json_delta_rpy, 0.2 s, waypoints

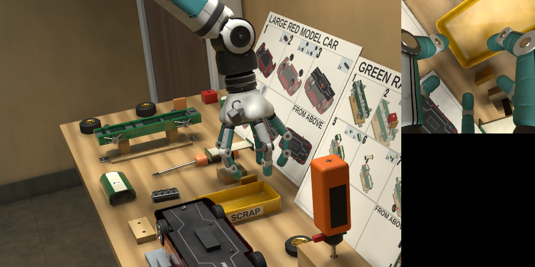R 710 -37 70, 5 -20 -98, -24 95 -21, 82, tips 0 -49 147, 46 -15 146, 29 40 146, -29 40 146, -47 -15 146. Base. Camera 491 -1191 628, 10 92 -38, 98 -15 -11

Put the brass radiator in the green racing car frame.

{"arm": {"position": {"x": 0.0, "y": 0.0, "z": -15.0}, "thumb": {"thumb_x": 0.0, "thumb_y": 0.0, "thumb_z": 0.1}, "index": {"index_x": 0.7, "index_y": 0.3, "index_z": 0.4}, "middle": {"middle_x": -0.7, "middle_y": 0.5, "middle_z": 0.4}, "ring": {"ring_x": -0.2, "ring_y": 0.0, "ring_z": -0.1}, "little": {"little_x": -0.2, "little_y": 0.3, "little_z": 0.4}}}
